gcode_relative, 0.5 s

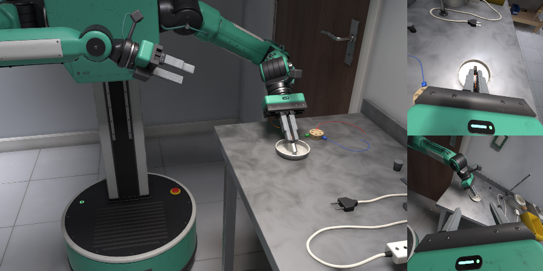R 475 189 1044, 2 91 -41, 78 25 58, 70. L 508 471 859, 79 -1 -62, -1 -100 0, 8. Camera 1351 75 1369, -86 16 -49, 19 98 0

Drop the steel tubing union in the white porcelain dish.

T2 G91 G1 X0.3 Y-0.1 Z-1.5 A0.0 B0.0 C0.0 S25.7
